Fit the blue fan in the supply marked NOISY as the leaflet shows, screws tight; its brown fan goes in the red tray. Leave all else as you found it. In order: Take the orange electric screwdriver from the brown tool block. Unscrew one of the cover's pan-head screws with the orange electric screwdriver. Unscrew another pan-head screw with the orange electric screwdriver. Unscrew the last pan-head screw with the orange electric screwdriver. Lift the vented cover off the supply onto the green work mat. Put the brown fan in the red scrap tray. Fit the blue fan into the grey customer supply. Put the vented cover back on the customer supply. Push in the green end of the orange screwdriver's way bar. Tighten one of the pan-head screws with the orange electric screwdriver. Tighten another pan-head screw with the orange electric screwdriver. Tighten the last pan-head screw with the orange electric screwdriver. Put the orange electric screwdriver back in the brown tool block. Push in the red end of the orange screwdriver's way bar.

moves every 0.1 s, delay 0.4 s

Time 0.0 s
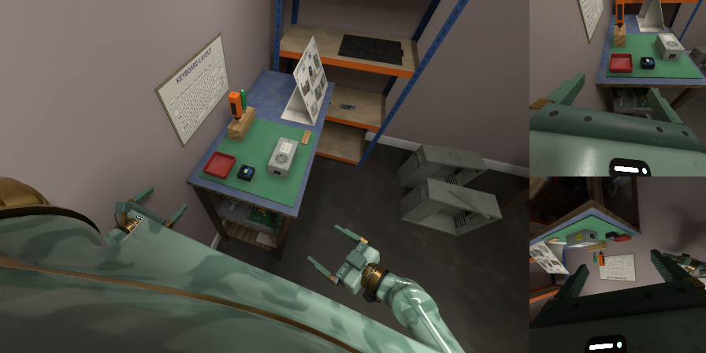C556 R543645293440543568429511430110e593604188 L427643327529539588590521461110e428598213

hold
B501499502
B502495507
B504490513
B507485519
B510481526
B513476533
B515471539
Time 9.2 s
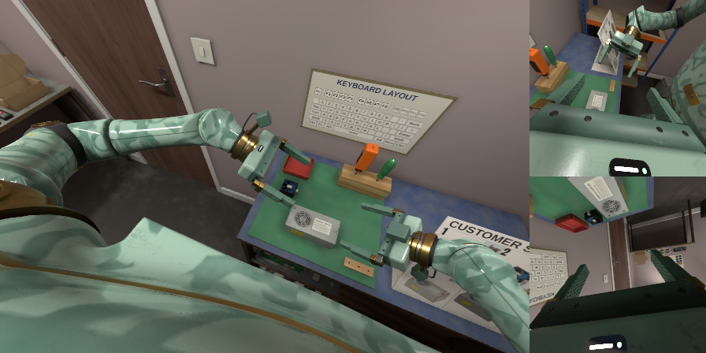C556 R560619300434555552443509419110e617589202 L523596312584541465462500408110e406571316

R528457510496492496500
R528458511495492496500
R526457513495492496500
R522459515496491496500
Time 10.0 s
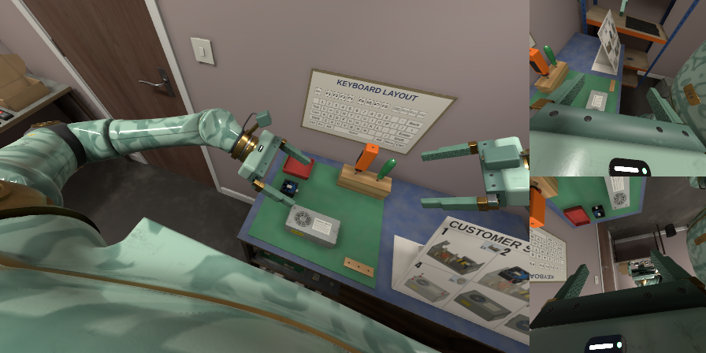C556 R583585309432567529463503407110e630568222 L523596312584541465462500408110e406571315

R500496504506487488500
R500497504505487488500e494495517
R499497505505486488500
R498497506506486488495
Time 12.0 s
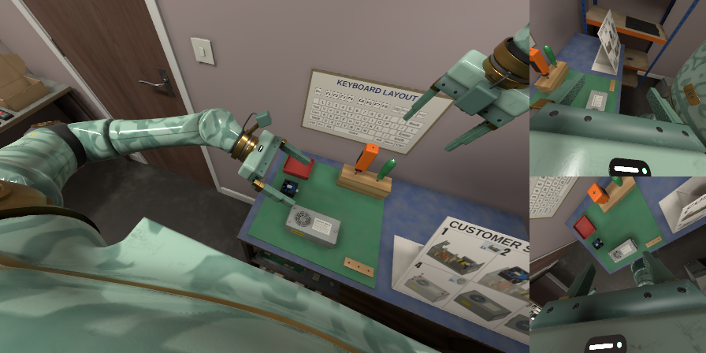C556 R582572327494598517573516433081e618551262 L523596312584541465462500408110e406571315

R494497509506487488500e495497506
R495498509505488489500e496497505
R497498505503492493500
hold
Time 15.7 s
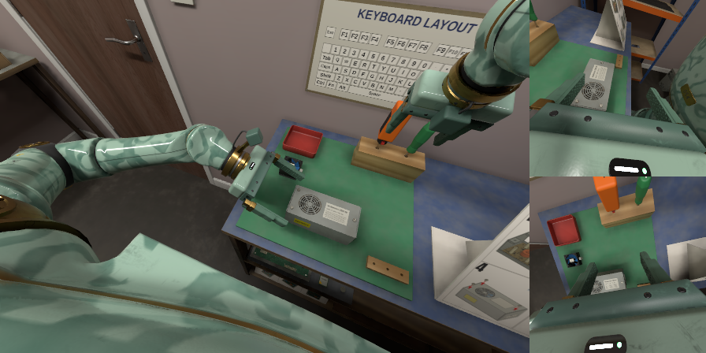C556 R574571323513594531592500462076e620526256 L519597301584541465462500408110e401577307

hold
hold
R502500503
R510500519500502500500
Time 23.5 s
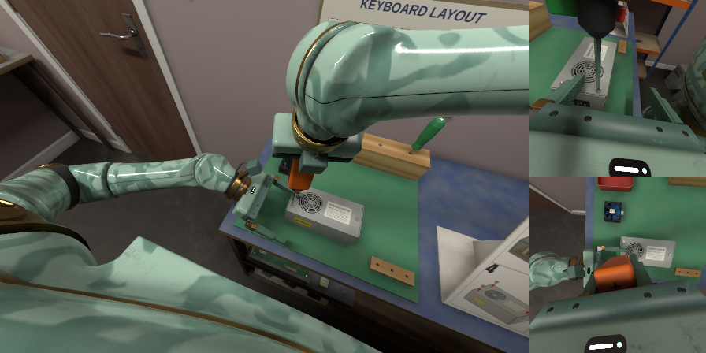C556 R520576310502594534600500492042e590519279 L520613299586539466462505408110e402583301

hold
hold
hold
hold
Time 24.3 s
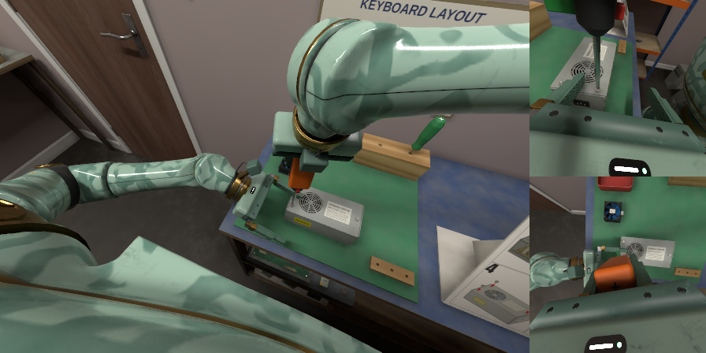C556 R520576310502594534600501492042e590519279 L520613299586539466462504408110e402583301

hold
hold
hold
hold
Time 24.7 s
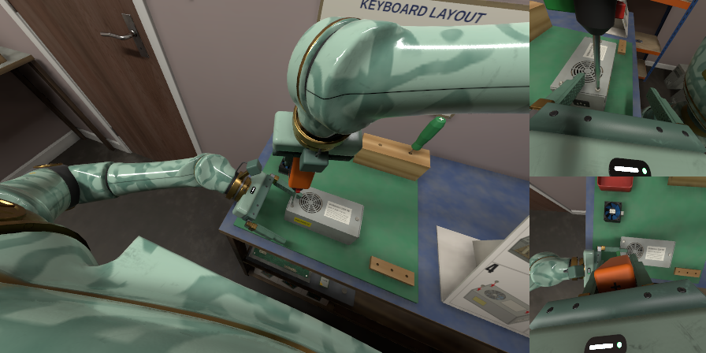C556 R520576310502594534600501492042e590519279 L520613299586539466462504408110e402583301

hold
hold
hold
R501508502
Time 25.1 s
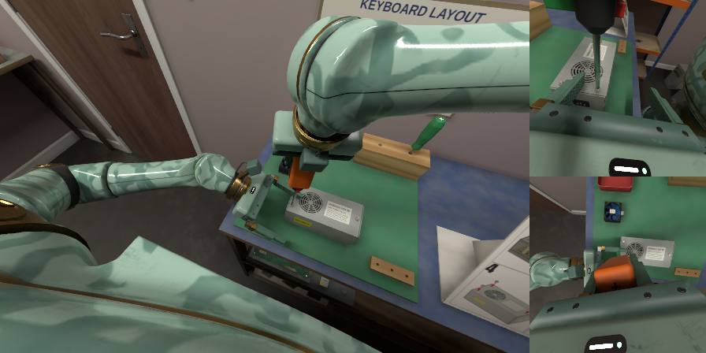C556 R520576310502594534600501492042e590519279 L520613299586539466462504408110e402583301

R500498501
R501487502
R506477510e504492496
R512477520
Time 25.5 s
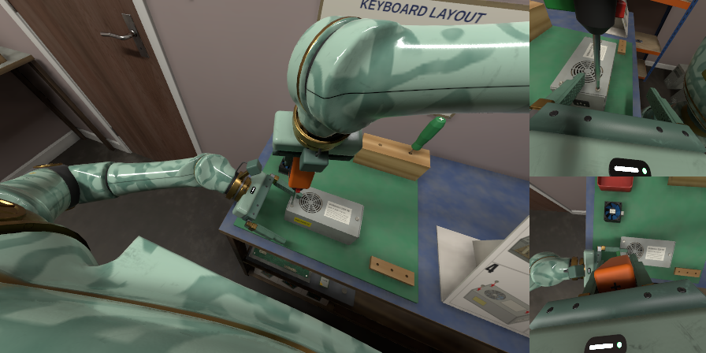C556 R520576310502594534600501492042e590519279 L520613299586539466462504408110e402583301

R514492530
R512506533
R507508522
R502503508
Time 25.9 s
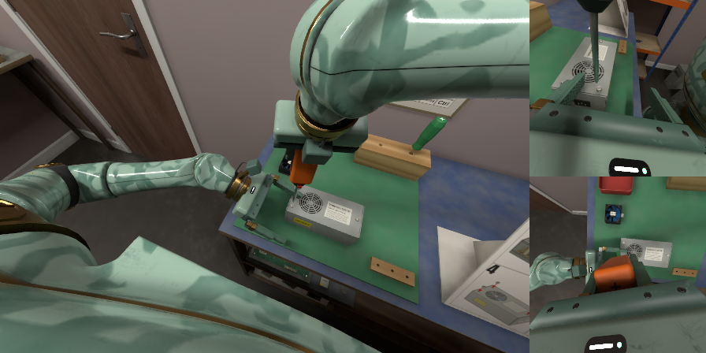C556 R521569313502594534600500492042e591516277 L520613298586539466462504408110e402583301

hold
hold
R500505499
R500510499
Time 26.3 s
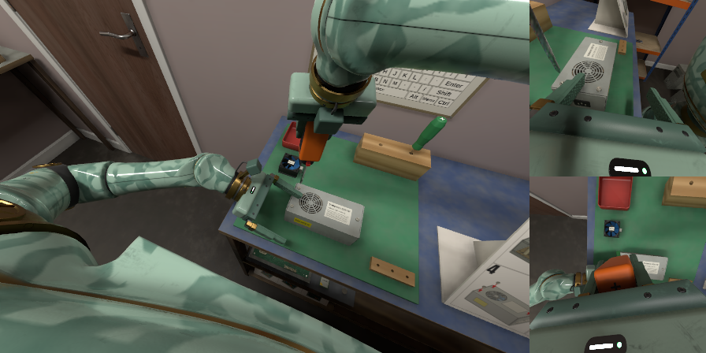C556 R525571323502594533600500492042e592520278 L520613298586539466462504408110e402583301

R500511499
R500510500
R500510500
R500509500
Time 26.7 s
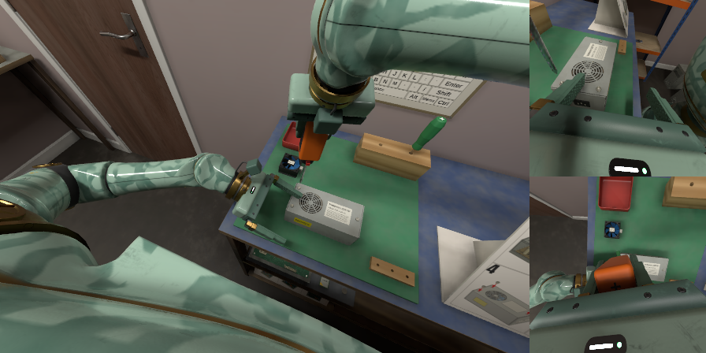C556 R525571323502594534600500492042e592521278 L520613298586539466462504408110e402583301

R500506500
hold
hold
hold
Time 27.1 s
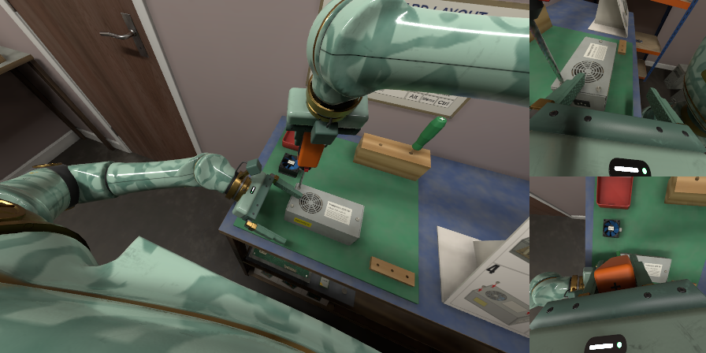C556 R525576323502594534600500492042e592524279 L520613298586539466462504408110e402583301

hold
R500507501
R501507502
R501508502
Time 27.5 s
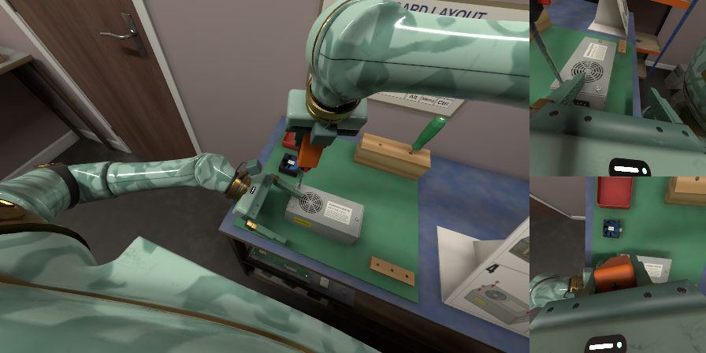C556 R525576323503594534600500492042e592524279 L520613298586539466462504408110e402583301

hold
hold
hold
hold
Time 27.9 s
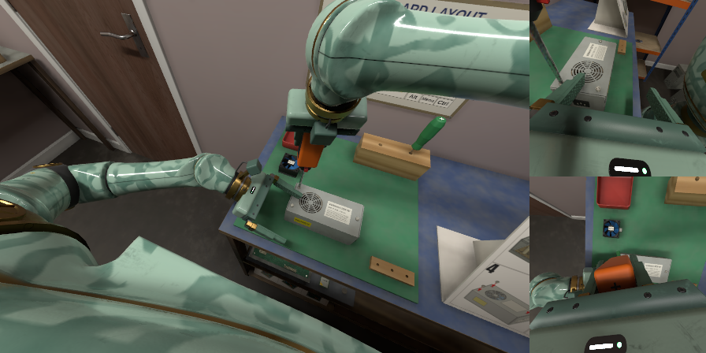C556 R525576323503594534600500492042e592524279 L520613298586539466462504408110e402583301

hold
hold
hold
hold
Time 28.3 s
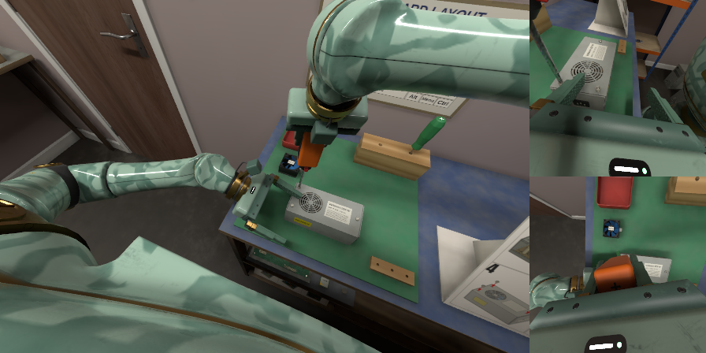C556 R525576323502594534600500492042e592524279 L520613298586539466462504408110e402583301

hold
hold
hold
hold
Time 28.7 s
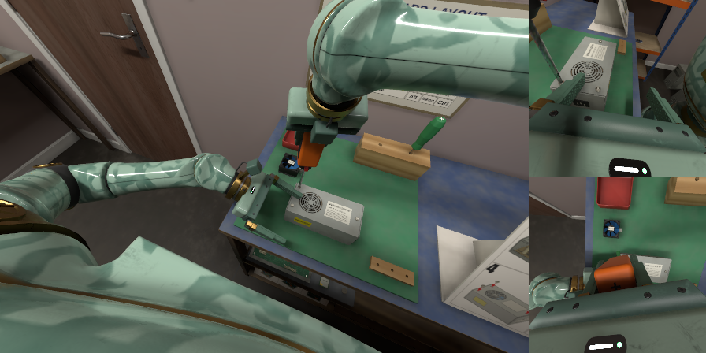C556 R525576323502594534600500492042e592524279 L520613298586539466462504408110e402583301

hold
hold
hold
R501508502
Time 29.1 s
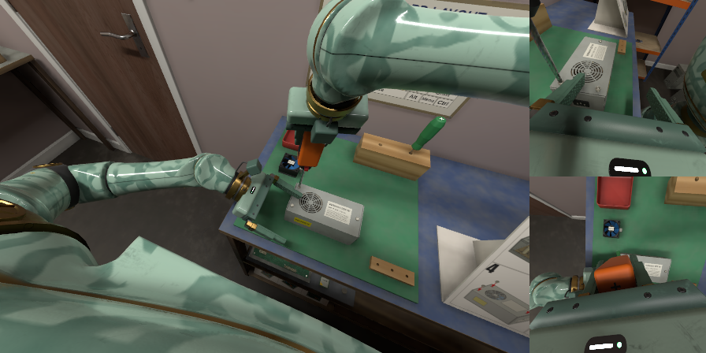C556 R525576323502594534600500492042e592524279 L520613298586539466462504408110e402583301

R500497501
R502487499
R514484491500502500500e511491492
R527489482500504500500
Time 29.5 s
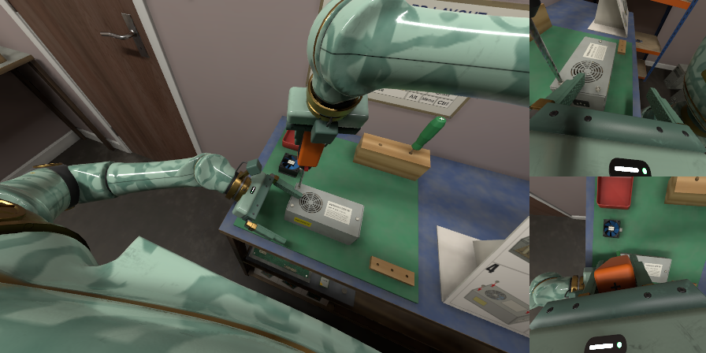C556 R525576323502594534600501492042e592524279 L520613298586539466462504408110e402583301

R536497477500505500500
R540502475499506500500
R540503475499506500500
R540503474499506500500
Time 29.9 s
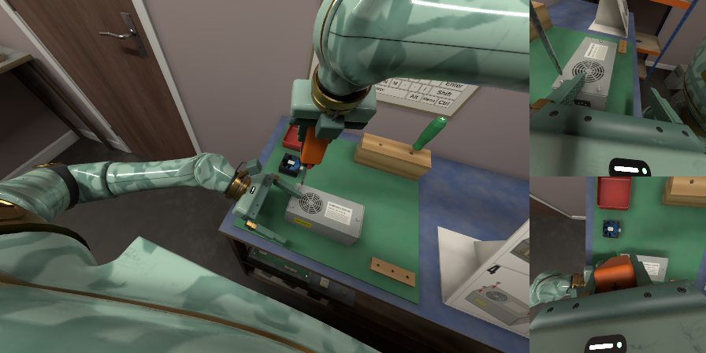C556 R529571320503594534599500490042e598520275 L520613298586539466462504408110e402583301

R540503474499507499500e533503468
R538503476499506499500
R523502485499504500500
R508501495
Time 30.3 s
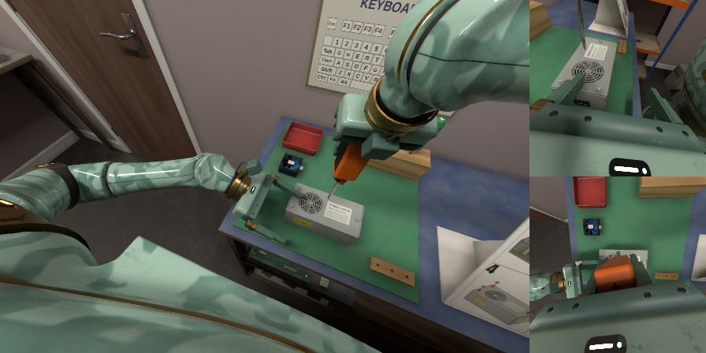C556 R544572311505594534598501483042e609520266 L520613298586539466462504408110e402583301

hold
R500499501
R501499500
R501500499
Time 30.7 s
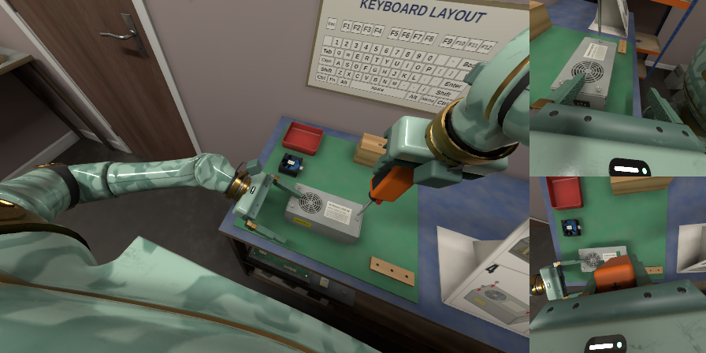C556 R558573302507594533597501475042e620521254 L519613298586539466462504408110e402583301

R501502499
R501506499
R501509500
R500510501
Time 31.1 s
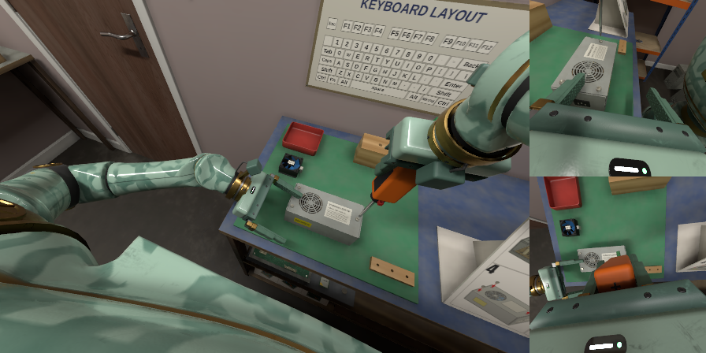C556 R558573302508594532597501474042e620521254 L520613298586539466462504408110e402583301

R500509500
R500508500
hold
R501509501
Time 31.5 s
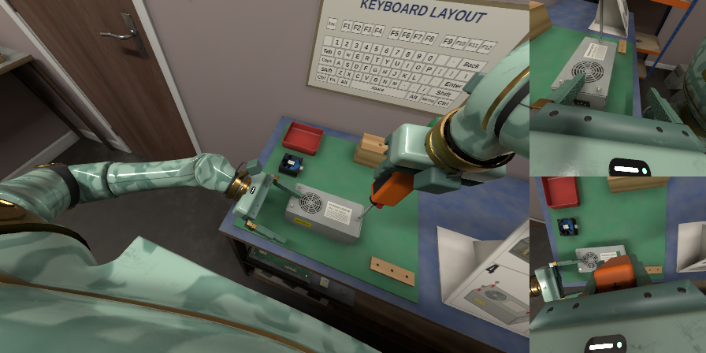C556 R559576301508594532597501475042e621523254 L520613298586539466462504408110e402583301

hold
hold
R500508501
hold
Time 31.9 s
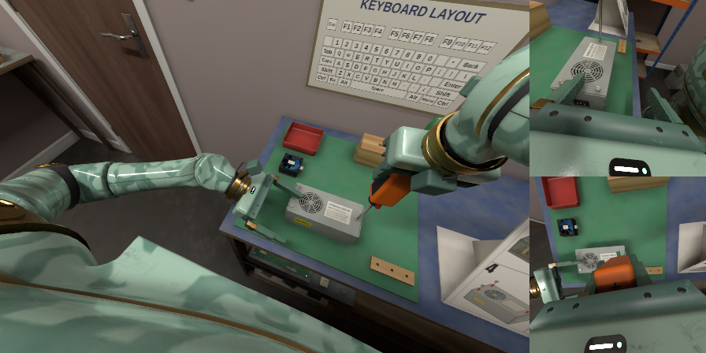C556 R559577301508594533597501474042e621523254 L520613299586539466462504408110e402583301

hold
R500508501
hold
hold
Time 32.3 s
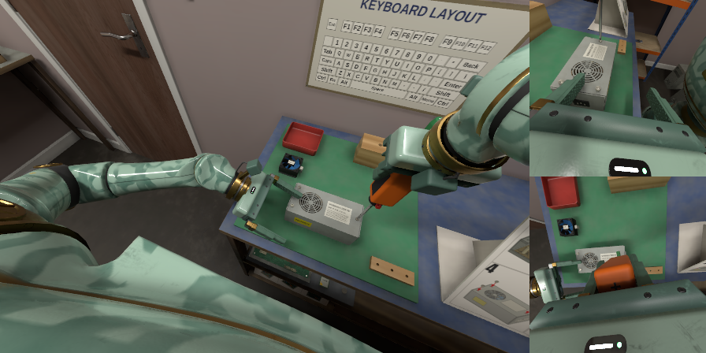C556 R559576301508594533597501474042e621523255 L520613299586539466462504408110e402583301

hold
hold
hold
hold
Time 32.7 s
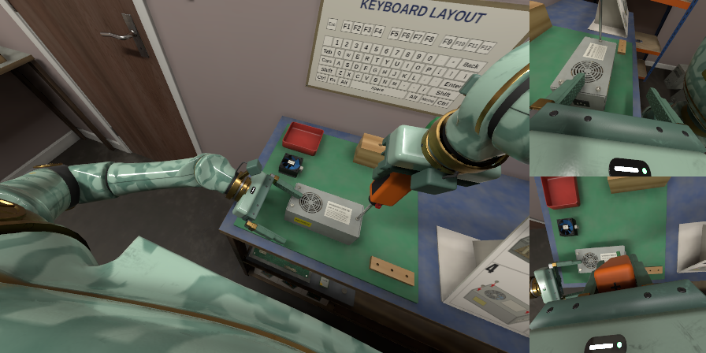C556 R559576302508594533597500474042e621523255 L520613299586539466462504408110e402583301

hold
hold
hold
hold
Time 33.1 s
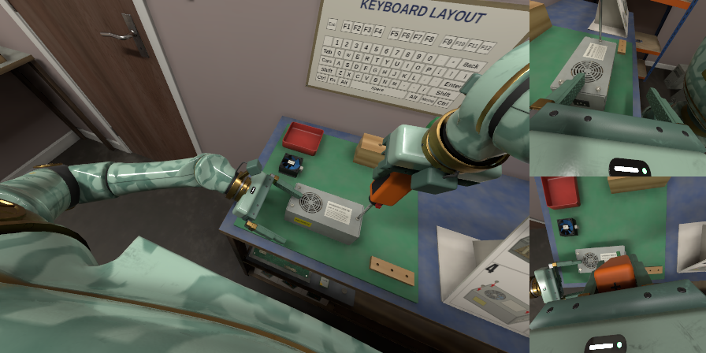C556 R559576302508594533597500474042e621523255 L520613299586539466462504408110e402583301

hold
hold
R500509501500500500500
hold
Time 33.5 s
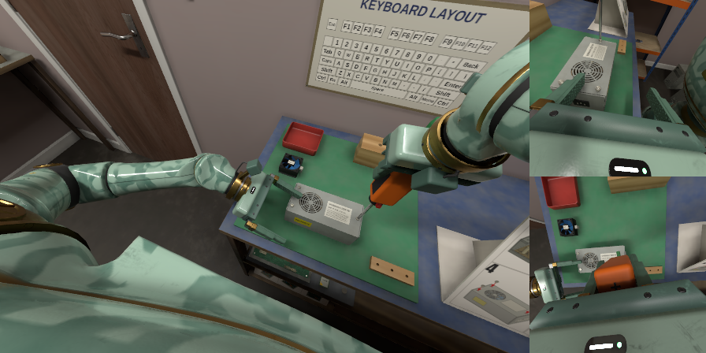C556 R559576302509594533597500474042e621523255 L520613299586539466462504408110e402583301

hold
R501497501 L499499500499501511500
R503487500 L498491501502501518500
R516485494500501500500 L502486503505500520500
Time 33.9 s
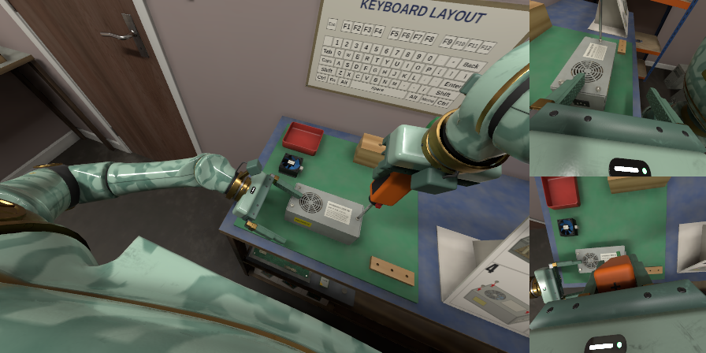C556 R559576302509594533597500474042e621523255 L520613299586539466462504408110e402583301

R529491486500503500500 L506486503506499519500
R537501483500504500500 L512490505507499518500
R540510483500505500500 L516493508507500517500
R539516484500504500500 L518495510507500517500
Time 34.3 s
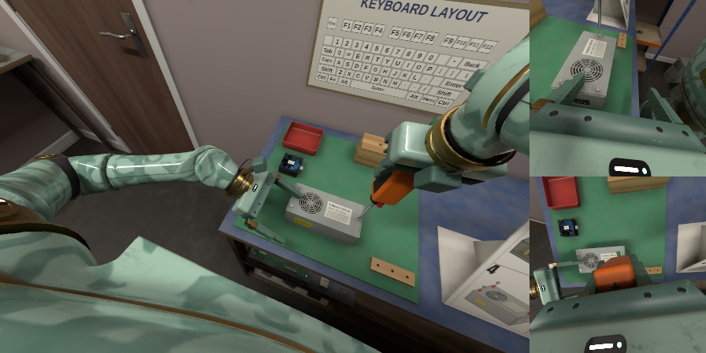C556 R559574301508594532597500474042e620521253 L519612298580550466460501408110e403579305

R534518484500503500500 L517495509507500517500
R521511489 L517494508507500517500
R507503496 L517493509507500517500
L516494509507500517500
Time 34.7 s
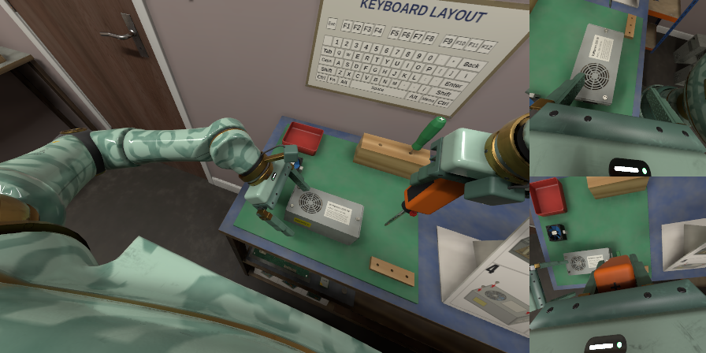C556 R576575294510594532595501468042e631526233 L525607301561575474461500408110e421573320

L515494508507500516500
L510495505505500510500
hold
hold
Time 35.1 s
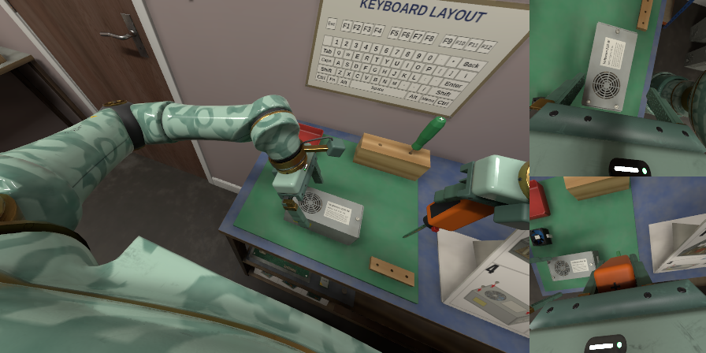C556 R583579291511594532594501467042e634529227 L532604305540590483461500408110e442564329

hold
hold
hold
L504514498
